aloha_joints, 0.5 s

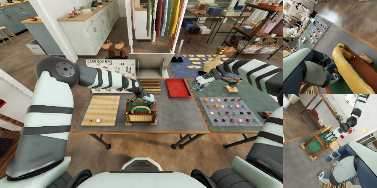R joints 127 44 23 65 11 -83 -122, 513 -329 252, -2 17 -98, -12 98 17, 18, tips 13 18 104, 13 61 106, 5 36 62, -8 34 56. L joints 121 5 36 94 -2 -22 -75, 471 -49 150, 1 1 -100, -2 100 1, 7, tips 12 -28 105, 21 -47 105, 5 -47 105, -9 -36 47. Torso joints 746. Base. Head 0 50. Camera 130 -1 682, 64 0 -77, 0 -100 0
[2.110, 0.094, 0.634, 1.642, -0.039, -0.393, -1.303, 0.09, 0.012, -0.028, 0.105, 0.021, -0.047, 0.105, 0.005, -0.047, 0.105, -0.009, -0.036, 0.047, 2.221, 0.768, 0.404, 1.136, 0.192, -1.454, -2.123, 0.22, 0.013, 0.018, 0.104, 0.013, 0.061, 0.106, 0.005, 0.036, 0.062, -0.008, 0.034, 0.056, 0.746, 0.000, 0.000, 0.000, -0.001, 0.879]

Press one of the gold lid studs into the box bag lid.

[2.113, 0.094, 0.633, 1.646, -0.040, -0.390, -1.302, 0.00, 0.015, -0.046, 0.098, 0.018, -0.040, 0.102, 0.005, -0.041, 0.101, -0.009, -0.036, 0.046, 2.223, 0.768, 0.403, 1.136, 0.193, -1.455, -2.122, 0.22, 0.013, 0.018, 0.105, 0.013, 0.061, 0.106, 0.005, 0.036, 0.062, -0.008, 0.034, 0.055, 0.746, 0.000, 0.000, 0.000, 0.001, 0.879]
